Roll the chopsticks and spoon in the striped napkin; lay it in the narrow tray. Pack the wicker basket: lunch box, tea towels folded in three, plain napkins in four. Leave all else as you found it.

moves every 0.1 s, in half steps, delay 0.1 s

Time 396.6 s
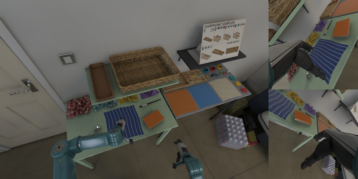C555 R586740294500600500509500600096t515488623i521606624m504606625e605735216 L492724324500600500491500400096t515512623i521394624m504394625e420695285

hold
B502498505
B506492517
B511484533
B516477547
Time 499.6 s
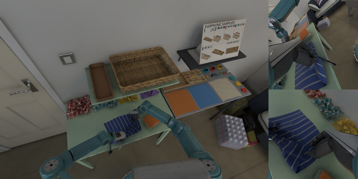C555 R515766357503590457429532563019t515530625i521564626m504564625e588709320 L491760318503600502414503449000t514457623i520444625m503448624e417689262

R514484506520516510500 L504482500
R514484508522516509500t500498500 L502482500
R514484506522516509500t500498500i500502500m500502500 L502482500
R512484504520516508500 L502482500
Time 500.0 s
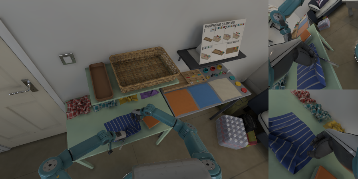C555 R518763359493596473435516574023t515528625i521566626m504566625e599711318 L492756318503600502414503449000t514457623i520444625m503448624e416687262

R510486504518514506500t500498500i500502500m500502500 L502484500
R508488506518512506500 L502488500
R508492504514510504500t500498500i500502500m500502500 L502490500
R506494502508506502500 L502492500
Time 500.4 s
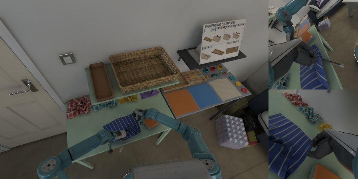C555 R520760361486598487443503582027t515526625i521568626m504568625e606713315 L492753318503600502414504449000t514457623i520444625m503448624e416686262

R502498502504502500500 L500496500
hold
hold
hold
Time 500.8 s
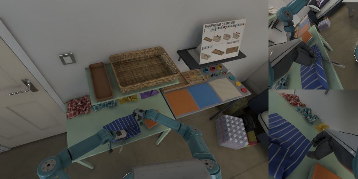C555 R520760361486599490444500583029t515525625i521569626m504569625e607714314 L492752318503600502414503449000t514457623i520444625m503448624e416686262

hold
hold
hold
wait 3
R502498486504498502500t500499500
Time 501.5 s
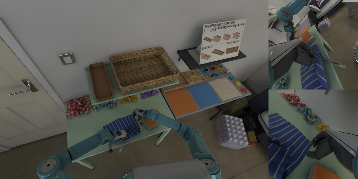C555 R520760361486599490444500583029t515525625i521569626m504569625e607714314 L492752318503600502414503449000t514457623i520444625m503448624e416686262

R505496472508496504500i500501500m500501500
R507496460514494506500
R507496450516492506500t500499500
R509494442518490508500
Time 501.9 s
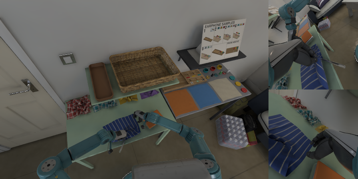C555 R521759356483599496442494581031t515524625i521570626m504570625e611716311 L493752318503600502414503449000t514457623i520444625m503448624e416686262

R509492438518490508500
R508492436518490510500
R506494434520490512500t500499500i500501500m500501500e541512461
R506496434520490512500e539512457
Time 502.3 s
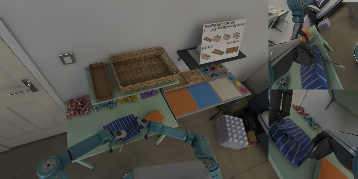C555 R522757344478597508437479575031t515524625i521570626m504570625e619719303 L493752318503600502414504449000t514457623i520444625m503448624e416686262

R505496436520488512500
R501498442520488512500
R497500448518490514500
R493502452516490514500
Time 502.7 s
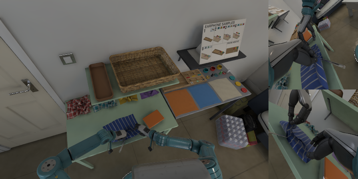C555 R523756331468593521434463565033t515523624i521571626m504571626e627722293 L492752318503600502414504449000t514457623i520444625m503448624e416686262

R487506454516490514500
R479510452518488516500
R473514451518488518500
R467518449518488520500
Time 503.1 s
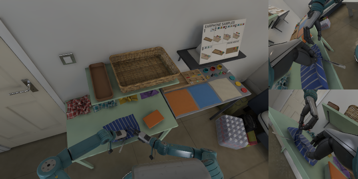C555 R519757321457585529434448554033t515523624i521571626m504571626e629727282 L492752318503600502414503449000t514457623i520444625m503448624e416686262

R461520449517486522500
R459522449517486522500
R457524451516488520500
R457526453514490518500
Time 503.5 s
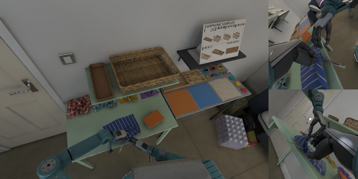C555 R511760311441573535439432540033t515523624i521571626m504571626e623734264 L492752318503600502414503449000t514457623i520444625m503448624e416686262

R459526457512490516500
R463526463510490514500
R465522469508492514500
R469518475504494510500e437496457
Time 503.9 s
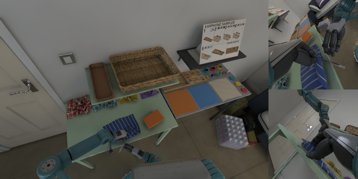C555 R502766302431562536445422529033t515523624i521571626m504571626e605738238 L492752317503600502414503449000t514457623i520444625m503448624e416686262

R474514483502496506500e453498477
R480514492e470500493
R482514500e480504502
R482512504e484504510
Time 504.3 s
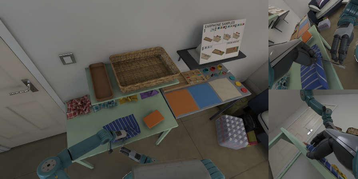C555 R496769298427558536448418526033t515523624i521571626m504571626e594737232 L492752318503600502414503449000t514457623i520444625m503448624e416686262

R484512506500500500500e488506514
R486510508e490506516
R486510510e492506518
R490508508e494504516
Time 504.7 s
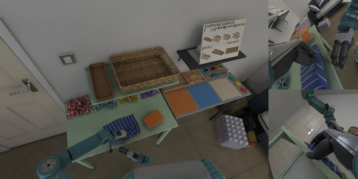C555 R493772299427557536448418525033t515523624i521571626m504571626e591738234 L493752317503600502414503449000t514457623i520444625m503448624e416686262

R494506506e498504514
R496504502
R498500502
hold
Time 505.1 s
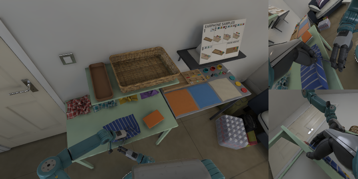C555 R491773300427558536448418526033t515523624i521571626m504571626e590739237 L492752318503600502414503449000t514457623i520444625m503448624e416686262

hold
R502500500t501503500i500497500m500497500
R502498498t501505499i500496499m500498499
R504498498t500503500m500498500
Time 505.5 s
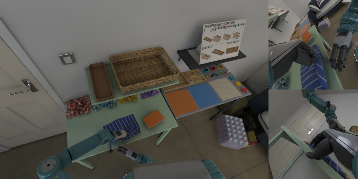C555 R491773301427558536448418525032t515523624i521571626m504571626e591739237 L492752318503600502414503449000t514457623i520444625m503448624e416686262

Rt500501500
Rt500507498i500495499m500497499
Rt500501500i500499500m500498500
Rt500503500i500497500m500495500
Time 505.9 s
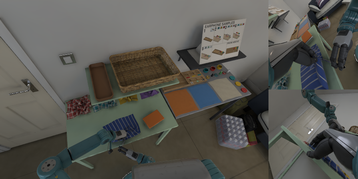C555 R491773300427558536448418525024t515528624i521566625m504568625e591739237 L492752318503600502414503449000t514457623i520444625m503448624e416686262

Ri500498501
Rt500503501m500496500
Rt500502500i500499500m500499500
Rt501509498i500495498m500497499
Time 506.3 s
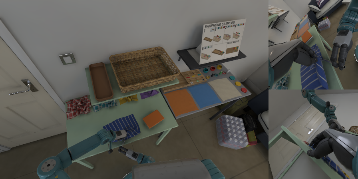C555 R492773300427558536448418525018t515530624i521563625m504563625e591739237 L492752318503600502414503449000t514457623i520444625m503448624e416686262

Rt500503500i500496500m500497500
Rt500502500i500498500m500499500
Rt499498501i500502501m500499501
Rt500501500i500499500m500499500
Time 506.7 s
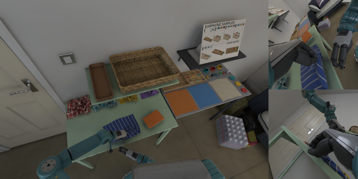C555 R491773300427558536448418525011t515535624i521560625m504561625e591739237 L492752318503600502414503449000t514457623i520444625m503448624e416686262

Rt500507498i500495499m500497499
Rt500502500i500496500m500496500
Rt500504499i500498499m500498499
Rt501510497i499495498m500496499
Rt502517494i499491496m500495498
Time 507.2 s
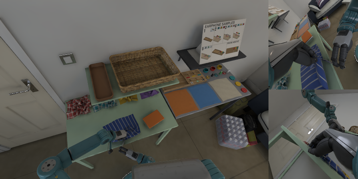C555 R491773300427558536448418525003t515539623i521556624m504557625e591739237 L492752318503600502414503449000t514457623i520444625m503448624e416686262

Ri499491497m500494498
Rt501512495
Rt501512495i500490496m501493497
hold
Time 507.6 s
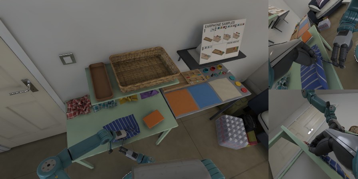C555 R491773300427558536448418525000t515542622i520555624m504556625e591739237 L492752318503600502414503449000t514457623i520444625m503448624e416686262

hold
hold
R502498500500498500500
R506498500500494500500
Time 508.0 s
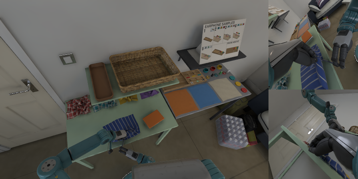C555 R492773300427558536448418525000t516542623i522555624m504556625e591739237 L492752318503600502414503449000t514457623i520444625m503448624e416686262

R510498502500488500500
R512498504500484500500
R514498504500480500500
R516496506500478500500
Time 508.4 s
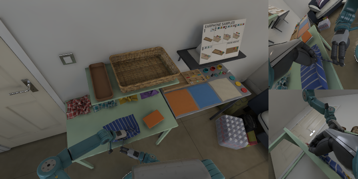C555 R494772300424558529446418520000t516542623i522555624m505556624e596740242 L492752318503600502414503449000t514457623i520444625m503448624e416686262

R518496506500476500500
R518496504500476500500
R516496504500478502500
R514498504500482502500
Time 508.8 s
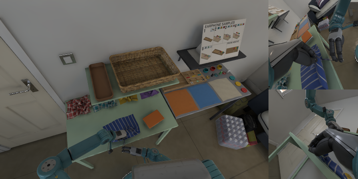C555 R497771301420558516443418511000t516542623i522555624m505555624e605740254 L493752318503600502414503449000t514457623i520444625m503448624e416686262

R510498504498486500500
R508500502498488500500
hold
R502500500
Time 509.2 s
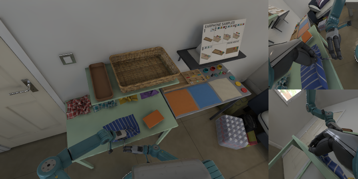C555 R499771301418557507443418506000t516542623i522555624m505555624e607740261 L492752318503600502414503449000t514457623i520444625m503448624e416686262

hold
hold
R500498502504500498500
R500496502508500498500
R500496502512500500500
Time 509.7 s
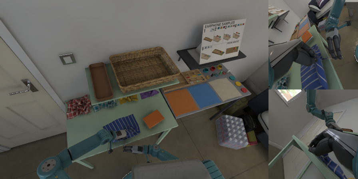C555 R499771301419558508443418505000t516542623i522555624m505555624e608740262 L492752318503600502414503449000t514457623i520444625m503448624e416686262

R500496500512500502500
R500494502510500500500
R500494504508500500500
R500498506
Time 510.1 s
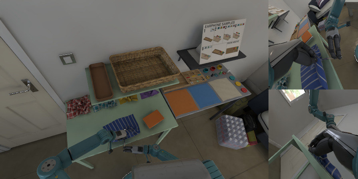C555 R499770302419557512443418498000t516542623i522555624m505554624e608740261 L492752318503600502414503449000t514457623i520444625m503448624e416686262

R500498508
R500498512
R500498516
R500498518
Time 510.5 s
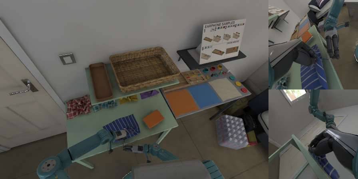C555 R499769303419556513443418497000t516542623i522555624m505554624e608740263 L492752318503600502414503449000t514457623i520444625m503448624e416686262

R500498520
R501500522
R499500524
R499498522
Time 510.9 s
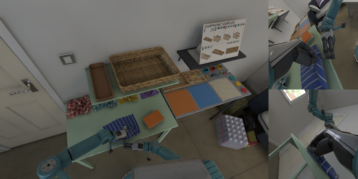C555 R500769308419556513443418497000t516542623i522555624m505554624e607740266 L492752318503600502414503449000t514457623i520444625m503448624e416686262

R499498522
R501498522
R500500520
R500500518
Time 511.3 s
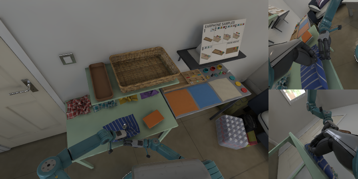C555 R499769312418556513443418497000t516542623i522555624m505554624e606739269 L492752318503600502414503449000t514457623i520444625m503448624e416686262

R498500516
R498500512
R500500508
hold
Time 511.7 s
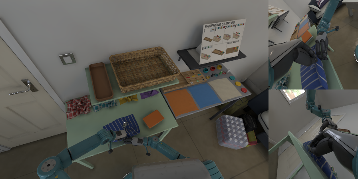C555 R499769316418556513443418497000t516542623i522555624m505554624e605739271 L492752318503600502414503449000t514457623i520444625m503448624e416686262

R500500502
R500500502
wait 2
R500502500
R500502500496500500500
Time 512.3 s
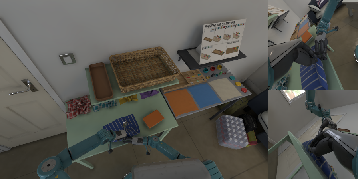C555 R499769316419556513443418497000t516542623i522555624m505554624e605739272 L492752318503600502414503449000t514457623i520444625m503448624e416686262

R500504502494500500500
R500504502494500500500
R500504502494500500500
Rt500510496i499493497m500496498
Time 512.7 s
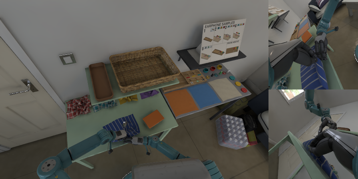C555 R499769317418557511443418499000t516542623i522555624m505555624e605739272 L492752318503600502414503449000t514457623i520444625m503448624e416686262

R500502500t500503499i500498499m500499499
Rt500499500i500501500m500501500
Rt500499500i500501500m500501500
Rt500498500i500502500m500501500
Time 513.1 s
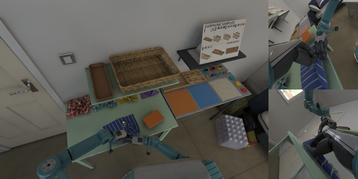C555 R499770317418557510443418501000t516541623i522556624m504556624e604739272 L492752318503600502414503449000t514457623i520444625m503448624e416686262

Rt500498500i500502500m500502500
Rt500496500i500504500m500503500
Rt500497500i500502500m500503500
hold
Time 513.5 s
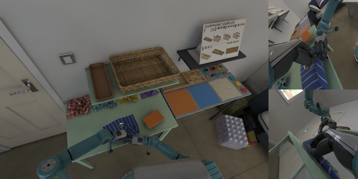C555 R499770317418557510443418501005t516538623i522558624m504559625e604739272 L493752318503600502414503449000t514457623i520444625m503448624e416686262

Ri500499500
Rt500497500i500502500m500502500
R506494500498500498500t500495501i500504501m500503500
R514488500498502496500t500494501m500503500
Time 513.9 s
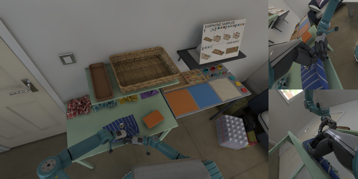C555 R499770317418557510443418501009t516536623i522559624m504561625e604739272 L492752318503600502414503449000t514457623i520444625m503448624e416686262

R524484497498502494500t500493501i500505501m500505501
R528480497498502492500m500503501
R526480499498500490500t499494500i499505500m500505500
R520482502498498490500t499497500i499502500m500502500
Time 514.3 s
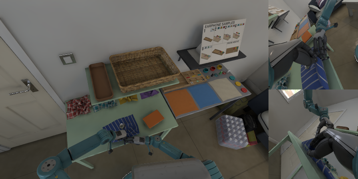C555 R504767316421561510439421503022t516528624i522565625m504566625e612737273 L492752318503600502414503449000t514457623i520444625m503448624e416686262

R512486506498498488500t500496500i500504500m500504500
R506492510498498488500e519482536
R500494516498498486500t500496500i500504500m500504500e515476548
R494492520498498482500e514466568
